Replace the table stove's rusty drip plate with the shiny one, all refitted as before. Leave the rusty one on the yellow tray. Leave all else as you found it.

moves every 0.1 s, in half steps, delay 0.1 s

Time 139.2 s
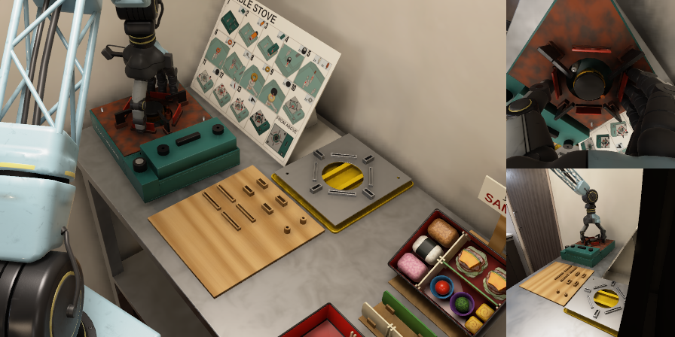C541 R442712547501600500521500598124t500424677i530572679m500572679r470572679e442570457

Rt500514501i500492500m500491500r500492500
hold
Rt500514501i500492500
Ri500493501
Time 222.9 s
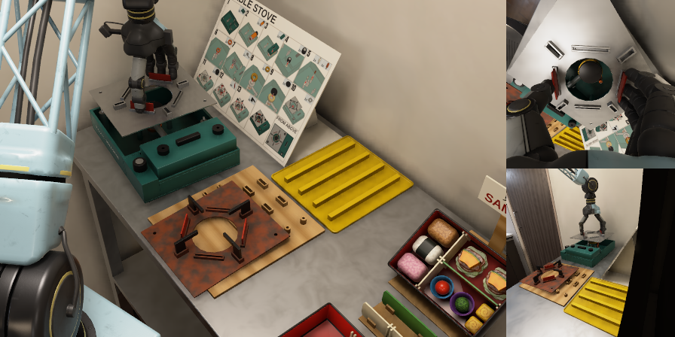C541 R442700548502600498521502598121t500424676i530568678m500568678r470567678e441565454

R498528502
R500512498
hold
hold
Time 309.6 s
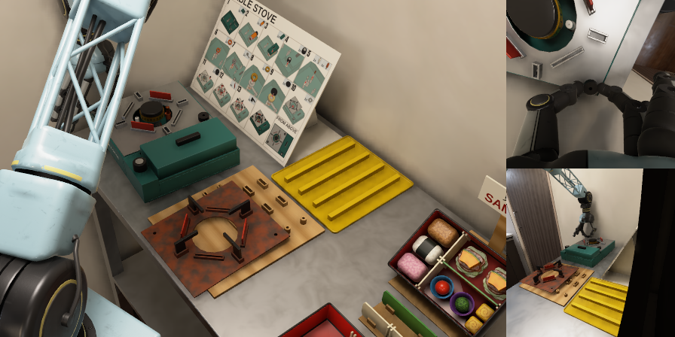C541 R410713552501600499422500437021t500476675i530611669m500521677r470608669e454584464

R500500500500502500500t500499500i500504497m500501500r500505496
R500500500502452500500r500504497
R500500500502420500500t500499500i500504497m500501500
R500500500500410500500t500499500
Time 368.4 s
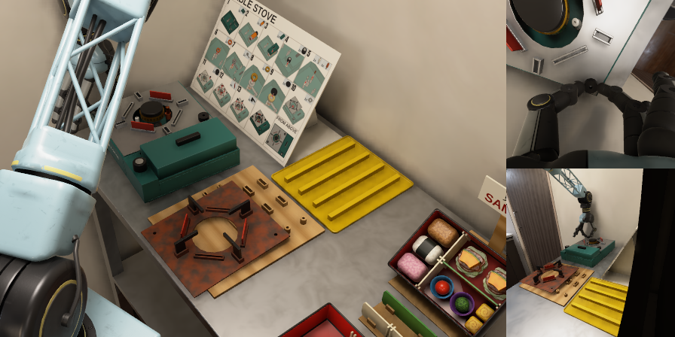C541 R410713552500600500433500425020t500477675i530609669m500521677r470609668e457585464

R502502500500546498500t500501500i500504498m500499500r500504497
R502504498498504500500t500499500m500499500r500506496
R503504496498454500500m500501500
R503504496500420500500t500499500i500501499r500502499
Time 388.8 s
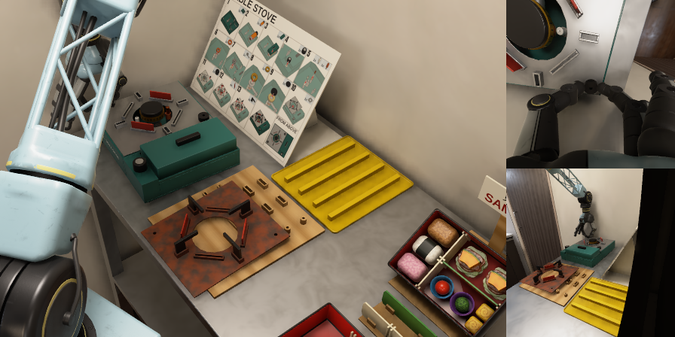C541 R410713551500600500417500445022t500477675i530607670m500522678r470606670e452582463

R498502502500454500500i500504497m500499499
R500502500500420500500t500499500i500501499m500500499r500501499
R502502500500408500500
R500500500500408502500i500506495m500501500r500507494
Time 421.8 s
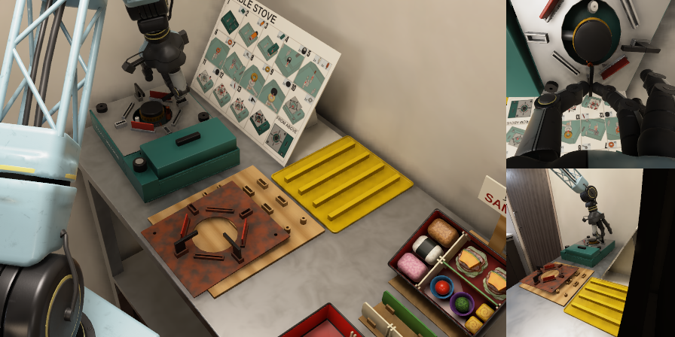C541 R456706557512598517444492583000t500487675i530594676m500510678r470594676e447566454

R509506505489500521500
R505506505490500517500
R505504505492500511500
R504504503497500506500
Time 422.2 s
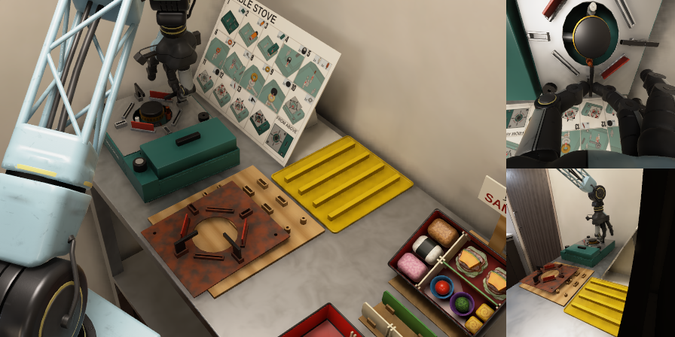C541 R458708558498600508445492583000t500487675i530594676m500510678r470594676e460573456

R500498500
hold
hold
Rt500509496m500485493
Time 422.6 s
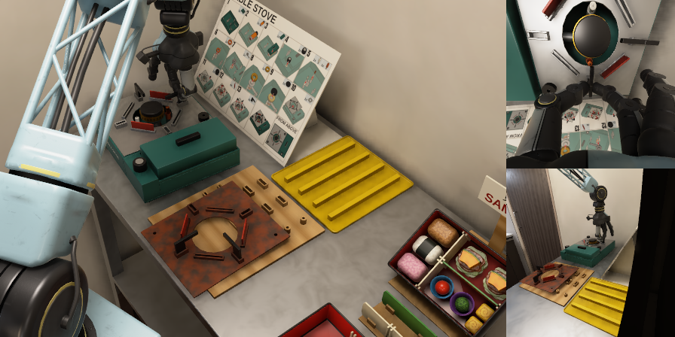C541 R458708558497600508446492583000t500487675i530594676m500510678r470594676e462575457

Rt500504499m500494498
Rt500499500m500501500
hold
Rt500499500
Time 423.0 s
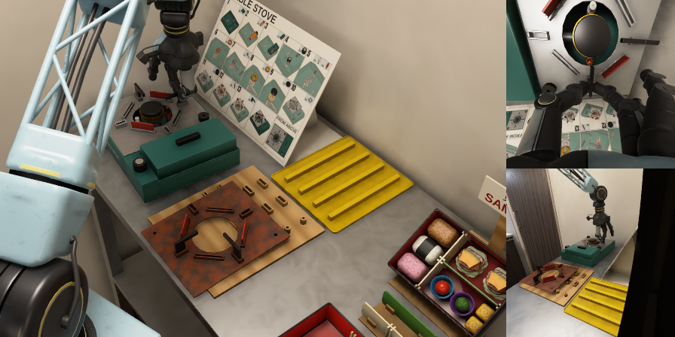C541 R458708558497600508446492583003t500486676i530594676m500512678r470594676e462575457

Rm500500499
Rt500498500i500504498m500502500r500504498
Rt500494500i500510495m500507500r500510495
Rt500493500i500517491r500516492
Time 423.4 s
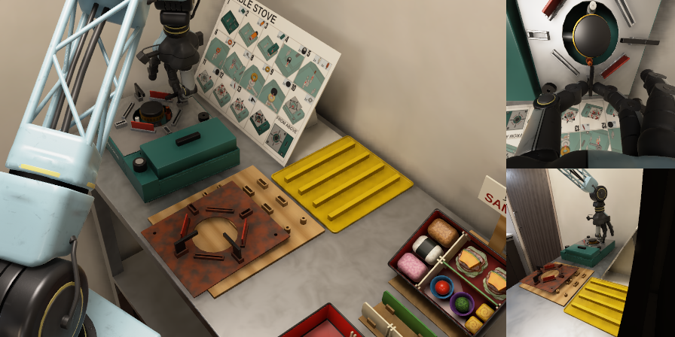C541 R458708558497600508446492583006t500484676i530596675m500514678r470596675e462574457

Rt500496500i500517490m500504500r500520488
Ri500516490
R500490498i500513490r500512491
R500480498i500509492r500509493
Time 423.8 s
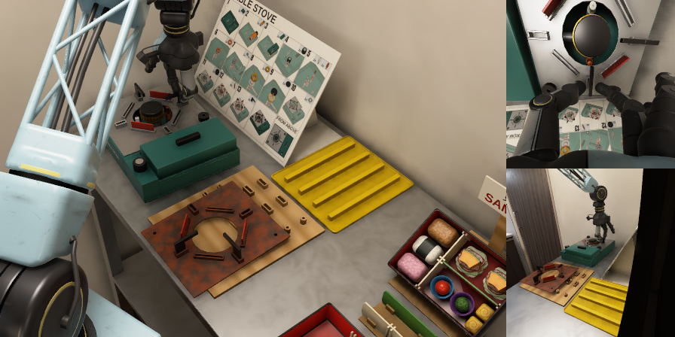C541 R458708558497600508446492583016t500479676i530617663m500519678r470616664e462574457

R500468500i500505496
R500462498t500499500i500503497m500501500r500504497
R504470482500506500500t500498500m500502500
R513484461500516500500i500505496
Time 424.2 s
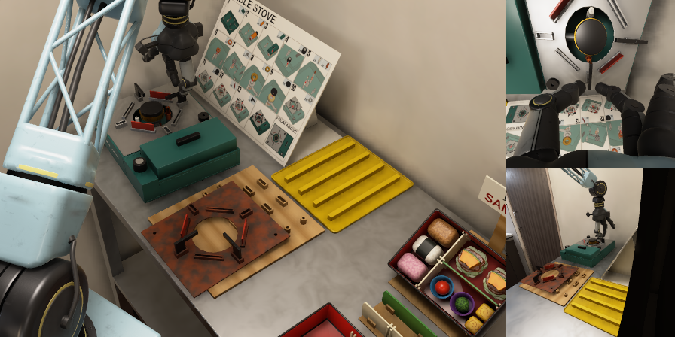C541 R458701557497600508446491584017t500479676i530619662m500519678r470624657e461571454

R523494434500526500500i500503497
R530498411500532500500
R534498398502536500500i500505496
R536498396502538500500i500503497
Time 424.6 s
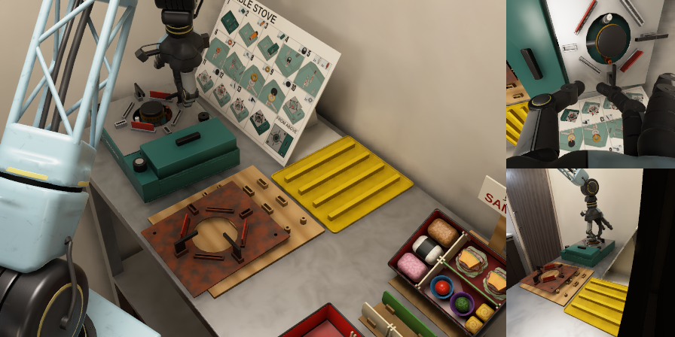C541 R464700539499599510468490594020t500477676i530618663m500520678r470625657e460557443

R536500396500540500500
R534500396498540500500i500505496
R536498396498540500500i500503497
R536498396500540502500
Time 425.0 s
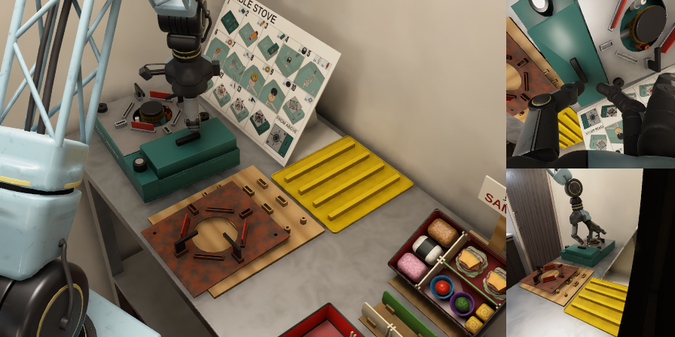C541 R471700519501599511494489599020t500477676i530619662m500521678r470625657e459548434

R536500396500538500500i500505496
R534500396500538500500i500504497
R534500398500538500500
R536500396498540500500i500505496
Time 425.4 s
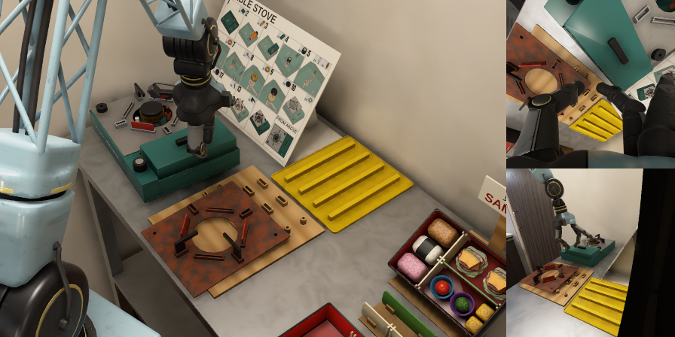C541 R479700496504599512523488596020t500477676i530620661m500521678r470625657e457539423

R536500396498540500500i500504496
R534500398500538500500
R536500398500538500500i500503497
R536500396500540500500i500503497
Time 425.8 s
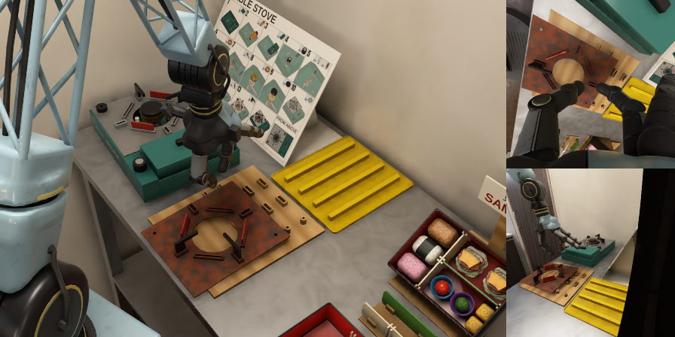C541 R486700473507599511551487585020t500477676i530621660m500521678r470625657e455533413

R534500400500542500500
R531504405500546500500
R529528421498534500500i500503497
R522556438498516500500
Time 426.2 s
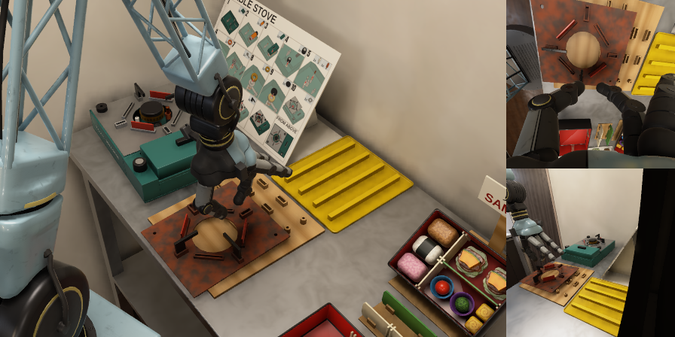C541 R494702450510599509577487563020t500477676i530620661m500521678r470625657e456529405

R513562465
R504550486i500503497
R500528498
R500510502i500503497
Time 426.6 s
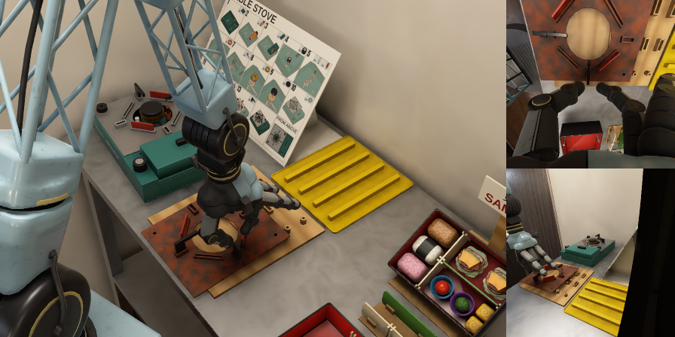C541 R496713445510599508578487562020t500477676i530619662m500521678r470625657e463534411

R500502500i500503497
Ri500503497
hold
Ri500505496
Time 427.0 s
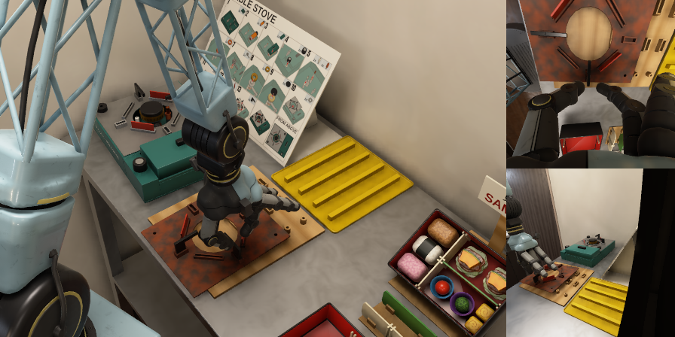C541 R496713445510599508578487562020t500477676i530616664m500521678r470625657e464535412

R500504500
R498516502498500500500
R498528502i500505496
R497532504i500504496
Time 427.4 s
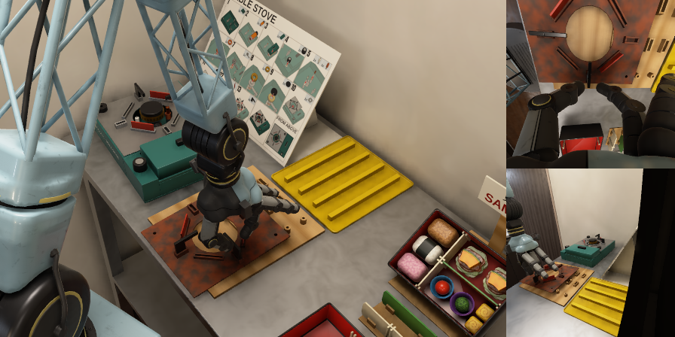C541 R495716446510599507578487562020t500477676i530621661m500521678r470625657e464536414

R500528500
R502520500i500504496
R502514500
hold
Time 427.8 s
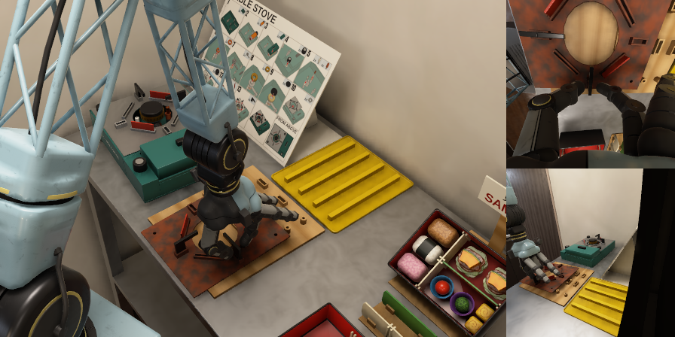C541 R495721446510599507578488562020t500477676i530621661m500521678r470625657e468540420

R500502500
Rt500501500i500504497m500499500
Rt500505500m500495500
hold
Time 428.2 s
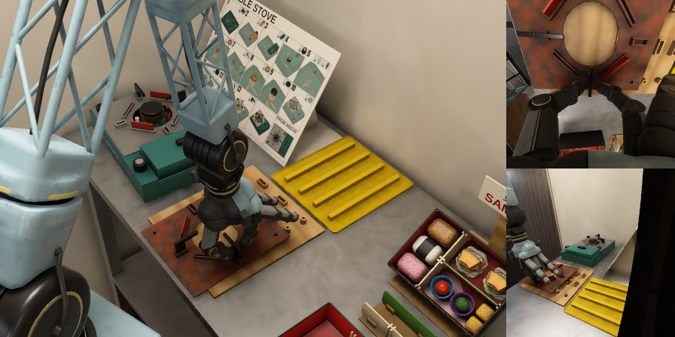C541 R495722446510599507578487562019t500478676i530623659m500520678r470625657e468541420

Rt500505500m500494500
Rt500505500m500494500
Rt500505500m500494500
Rt500505500m500494500
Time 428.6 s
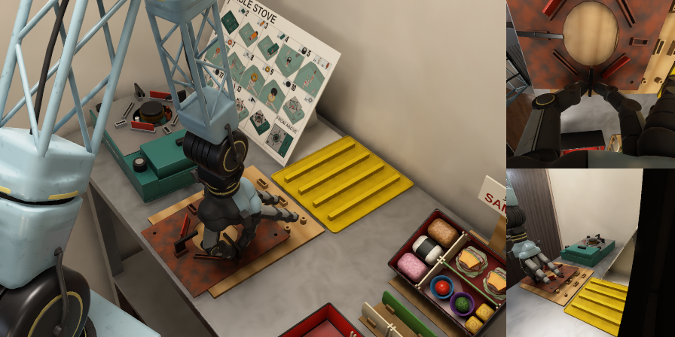C541 R495722446510599507578487562006t500483676i530625657m500513678r470625657e468541420

Rt500505500m500494500
Rt500503498i500499501m500494497r500499501
Rt500507496i500494505m500487493r500495504
Rt500511494i500493506m500482490r500493506
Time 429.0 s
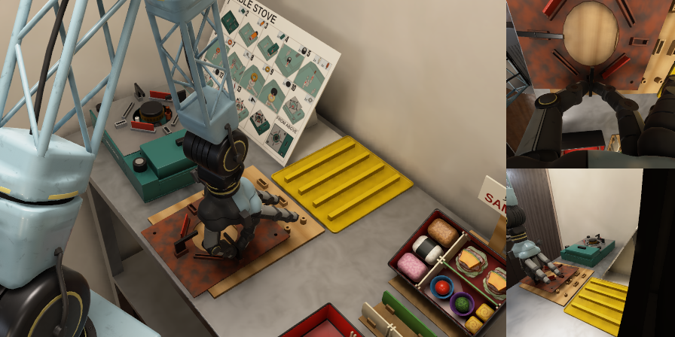C541 R495722446510599507578487562002t500485676i530624657m500511679r470624657e468541420

R500492498t500511495i500493506r500493506
R500484498i500492506m500483492r500492506
R498480498i500492506r500492506
R498478500i500492506r500492506
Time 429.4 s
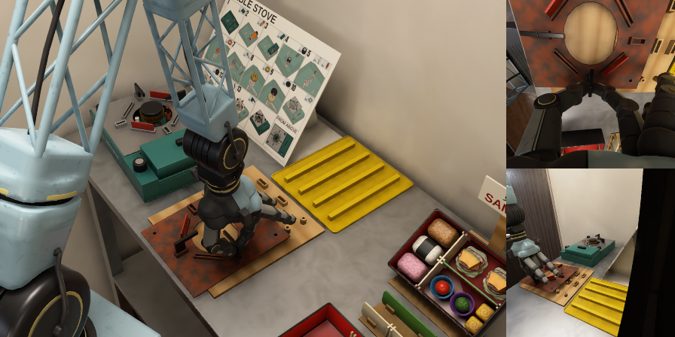C541 R495719446510599507578487562000t500486675i530613666m500510678r470614666e467539418

R498476500i500492505r500492505
R498476498i500493505r500493504
R500484498
R500494500i500496502r500495503
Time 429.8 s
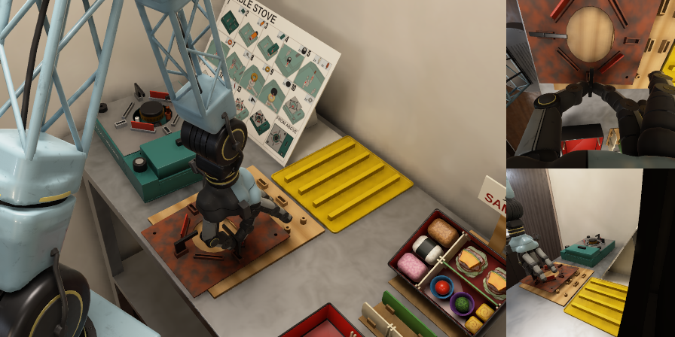C541 R495715445510599508578487562000t500486675i530606671m500510678r470605671e464536415

Ri500502499r500494503
hold
R500498498i500499500
R500482500i500499500r500496501
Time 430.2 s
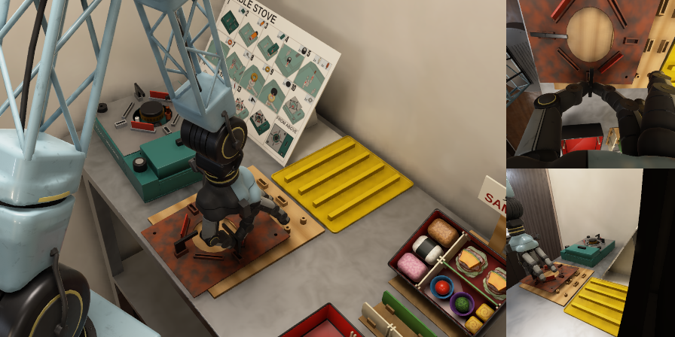C541 R495715446510599507578487562000t500486675i530607671m500510678r470599675e464536414

R500460500
R497434506i500496502r500497501
R492418513
R479430537498502498500
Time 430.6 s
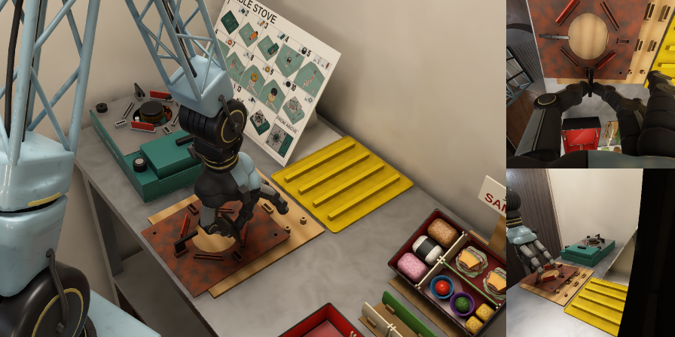C541 R495704446510599508578487562000t500486675i530603673m500510678r470595676e458531407

R465456566494504497500i500496502e452492500
R458480587492504497500e464508529
R455494593492502497500
R451498592494502497500i500498501
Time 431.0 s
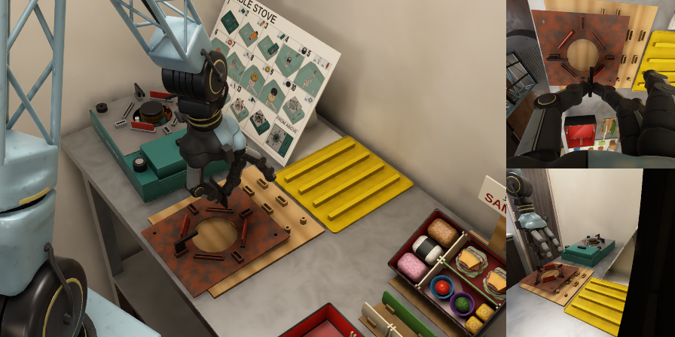C541 R486695463513599503579488560000t500486675i530598675m500510678r470595676e445529408

R449500592494502497500
R453502593494502497500
R453500593494502497500
R451500592494502497500
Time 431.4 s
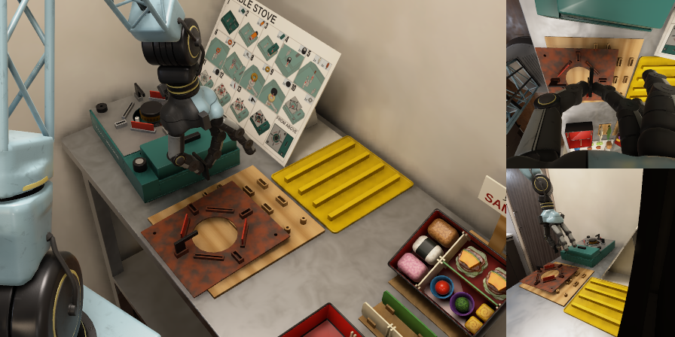C541 R477696481515599498580489559000t500486675i530597676m500510678r470595676e439534417

R451500592494502497500
R453502593496502497500
R453500593496502497500
R453500591494502497500
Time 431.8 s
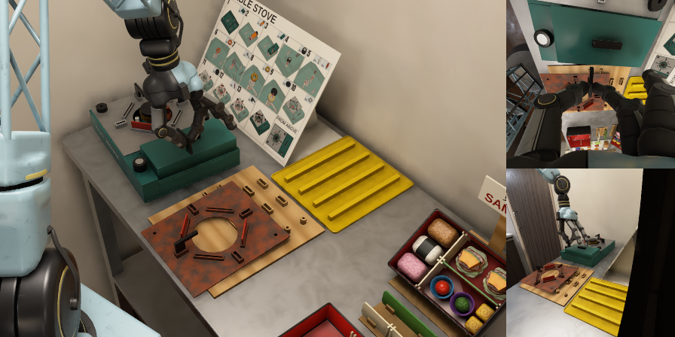C541 R467696501517598493581490558000t500486675i530597676m500510678r470595676e432542429

R451500590494502497500
R453502593494504497500
R453500591496502497500
R462512576496502497500
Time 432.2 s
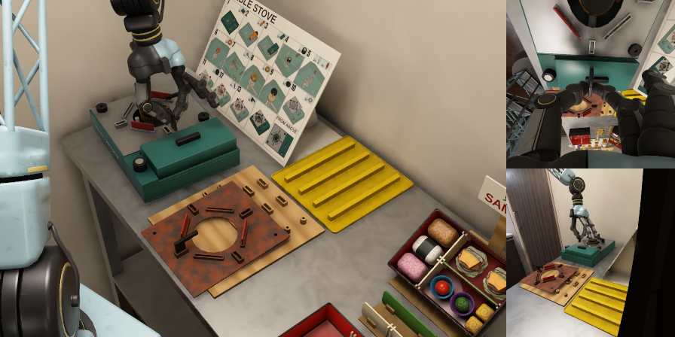C541 R455695524519597487582491557000t500486675i530597676m500510678r470595676e424555445

R472526555
R486532530500500500500
R495530509500500500500
R500518500
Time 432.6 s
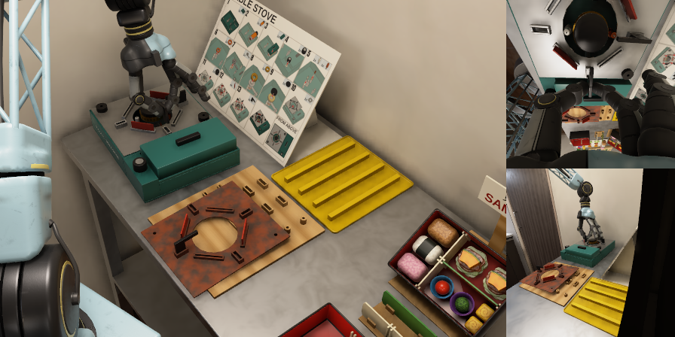C541 R452701532520597485582491556000t500486675i530597676m500510678r470595676e422562451

hold
hold
hold
hold
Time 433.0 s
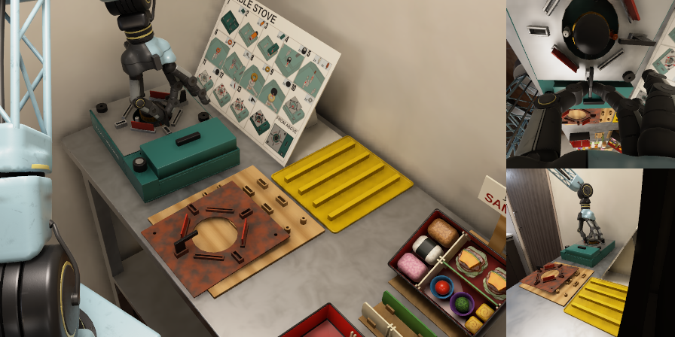C541 R452702532520597486582491556000t500486675i530597676m500510678r470595676e422564452

R500504500500500498500
R500508500501498496500
R498510500501498494500
R498510500
